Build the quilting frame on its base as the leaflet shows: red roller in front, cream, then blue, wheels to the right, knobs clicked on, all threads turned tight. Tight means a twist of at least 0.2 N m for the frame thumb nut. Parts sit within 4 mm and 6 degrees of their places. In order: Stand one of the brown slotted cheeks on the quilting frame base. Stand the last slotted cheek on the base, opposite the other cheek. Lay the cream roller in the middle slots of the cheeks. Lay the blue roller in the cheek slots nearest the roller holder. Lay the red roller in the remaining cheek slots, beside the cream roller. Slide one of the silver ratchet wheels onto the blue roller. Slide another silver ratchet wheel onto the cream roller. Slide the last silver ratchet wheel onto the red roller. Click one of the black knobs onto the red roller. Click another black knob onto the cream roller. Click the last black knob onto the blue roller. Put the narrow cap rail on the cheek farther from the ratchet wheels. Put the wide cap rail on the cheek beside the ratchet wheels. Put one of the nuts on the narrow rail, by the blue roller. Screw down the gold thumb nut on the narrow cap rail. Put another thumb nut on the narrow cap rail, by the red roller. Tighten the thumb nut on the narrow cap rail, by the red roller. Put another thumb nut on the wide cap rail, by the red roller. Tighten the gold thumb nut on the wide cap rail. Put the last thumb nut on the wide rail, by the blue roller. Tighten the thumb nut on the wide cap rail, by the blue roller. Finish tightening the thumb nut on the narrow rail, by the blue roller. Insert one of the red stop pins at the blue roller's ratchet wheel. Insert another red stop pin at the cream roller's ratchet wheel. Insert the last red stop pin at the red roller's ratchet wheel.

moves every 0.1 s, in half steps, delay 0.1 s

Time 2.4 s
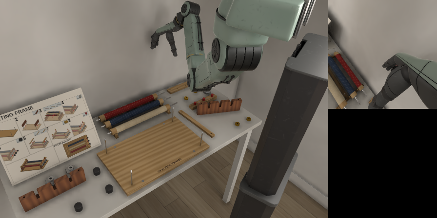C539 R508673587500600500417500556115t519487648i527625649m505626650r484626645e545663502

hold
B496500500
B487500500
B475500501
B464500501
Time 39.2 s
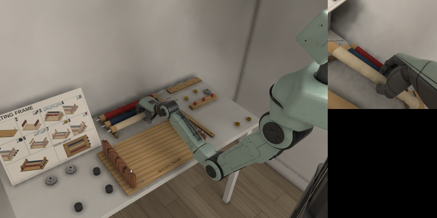C539 R482746543478593529444464574027t519534648i531580650m508580650r486548573e565726441

R509418470492500492500t503524493i498488497m500488496r500501497
R516418447490500492500t502521494i498490497m499490496r500501497
R523430425488500492500t502519495m499491497r500501497
R527444411488500490500t502518495i499491498
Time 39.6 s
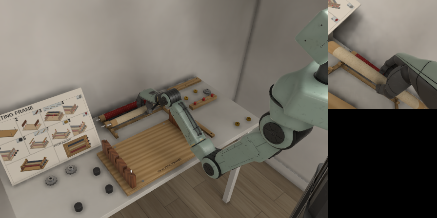C539 R485730535483595524443470576028t519533648i530580650m508580650r486550570e563725442

R531458405488500490500t502517495i499492498m500492497r500501498
R531470403488500490500r500502498
R533486401488500490500
R533498401488500490500t502518495i499491497
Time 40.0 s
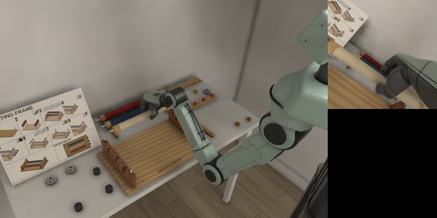C539 R492723514488598517441480578028t520533648i530580650m508580650r486551567e564728436

R531510401488500490500t502520495m499491497
R529520409488500492500t502521494i499490497
R522530433490500492500t502522493i499489497m499490496
R513538462490500492500
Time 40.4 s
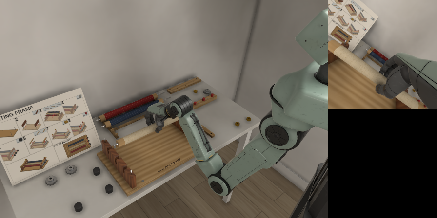C539 R499726494494599510441489580028t520533648i530580650m508580650r486552567e569732427

R505532484
R500520496t502523493m500489496
R500508498i499488497
hold
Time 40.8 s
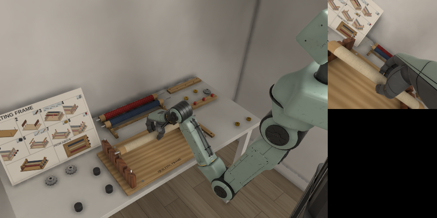C539 R500732490497600506440493580027t520533648i530580650m508580649r486552567e572733423

hold
hold
R500510502498498500500
R500520502498496502500
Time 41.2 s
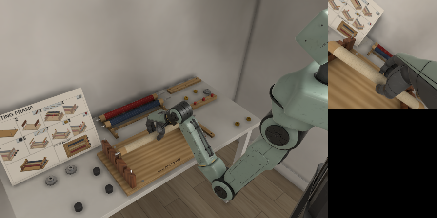C539 R500732490497600506440493580027t520533648i530580650m508580649r486552567e572734423

R500526500
R502526500t501522493i499489497m499490496
R500526500
R500528500
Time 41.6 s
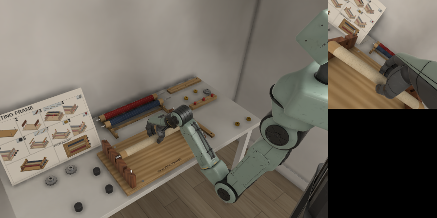C539 R500738490496600505439494579027t520533648i531580650m508580649r486552567e575735421

R500528500
R502524500
R502516498
hold
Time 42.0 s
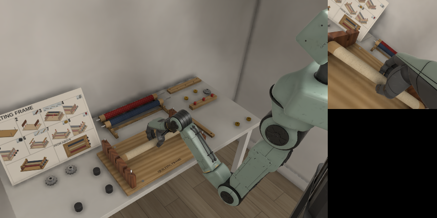C539 R500744490496600505439494579027t519533648i531580650m508580649r486552567e578735418

hold
R500502500t501512497i499494498m500494498
Rt500499500i500499500m500499500
Ri500501500m500501500
hold
Rt500499500i500501500m500501500
Ri500501500m500501500
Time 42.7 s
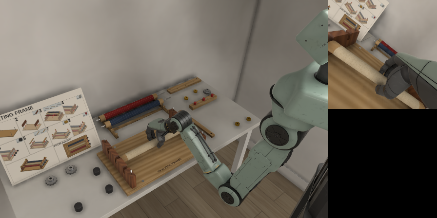C539 R500745490496600505439494579031t519531648i531582650m508582650r486552567e578736418

Rt500495500i500505500m500505500r500500501
Rt500494500i500506500m500507500r500498505
Rm500505500r500498506
Ri500502500r500499506
R500488500r500499507
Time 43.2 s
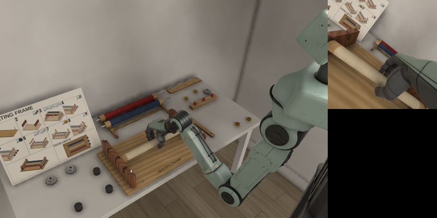C539 R500745490496600505439494579043t519526648i531588650m508588650r486550572e578736418

R500468498r500499506
R502454498r500498505
R502450500502500500500
R495458518502500502500
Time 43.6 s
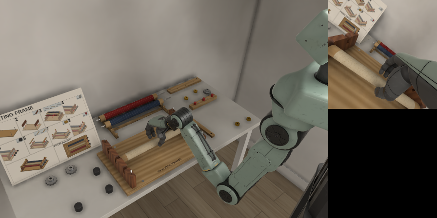C539 R500739490495600505439493579044t519525648i531588650m508588650r486549579e576735420

R482476547504500502500
R470494571506500504500
R465508585506500504500
R465516591506502504500
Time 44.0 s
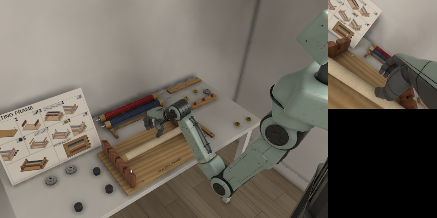C539 R497733499494599508439489579044t519525648i531588650m508588650r486548579e570732426

R463518591506502506500
R463518591508500506500
R463518591508500506500
R463518591508500506500
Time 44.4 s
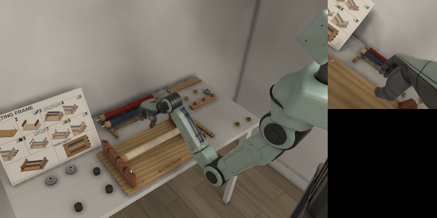C539 R488736519491599512440485579044t519525648i531588650m508588650r486548579e564728436

R463518591508502508500
R465518589508502508500
R465518585508500506500
R469516577508500504500
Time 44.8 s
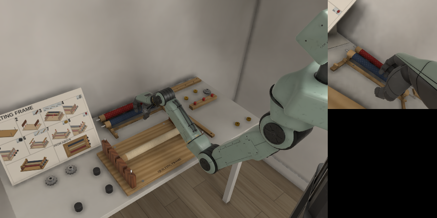C539 R480740540488598516441480578044t519525648i531588650m508588650r486548579e559721447

R474512563506502504500
R483508541506502504500
R493504516504500504500
hold
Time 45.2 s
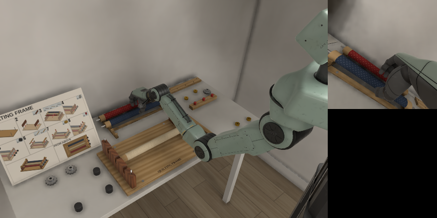C539 R474743554486597520442476578044t519525648i531588650m508588650r486548579e554715455

hold
R500500500
R498512504
R494530508
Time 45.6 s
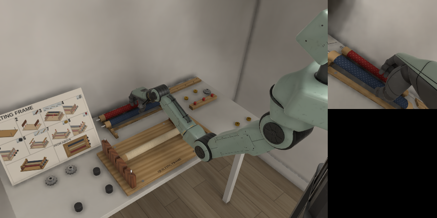C539 R474743554485597520442475577044t519525648i531588650m508588650r486548579e555715455

R492544510
R490548510502500500500
R494538508
hold
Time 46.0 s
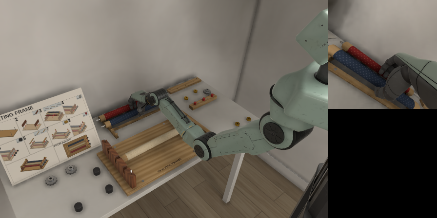C539 R472751556485597521442475577044t519525648i531588650m508588650r486548579e554714456

R500502500
hold
hold
Rt500502500i500497500m500497500
Rt500506500i500493500m500493500
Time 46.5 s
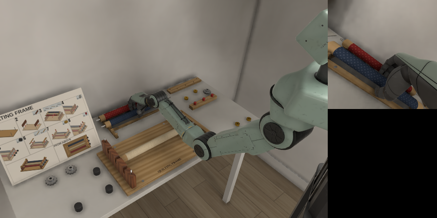C539 R472753557485597521442474577043t519525648i531588650m508588650r486548579e554714456

Rt500509500i500490500m500490500
Rt500503500i500495500m500495500
Rt500498500i500496500m500496500
Rt501512497i499494498m500495498r500500499
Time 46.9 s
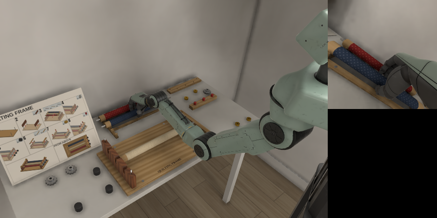C539 R472754557485597521442474577031t519530648i531581650m508581650r486548579e554714456

Rt503527492i498488496m500488495r500500496
Rt504538486i498483494m499484493
R500486500t504535487r500500496
R500466502t504535488i498483495m499484494r500500497
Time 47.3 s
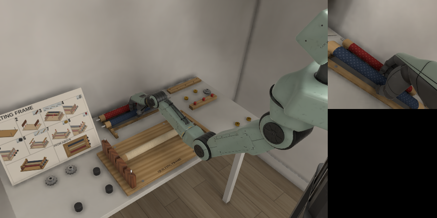C539 R472754556485597521442474577028t519533648i530579649m508579649r486548576e554714456

R500444500498500500500t504533488r500500497
R502428496496500498500t503531489i498484495m500485494r500501497
R505418482494500494500t503527491i498486496m500487495r500501497
R511416460490500492500t502524493i499488497m500489496r500501497
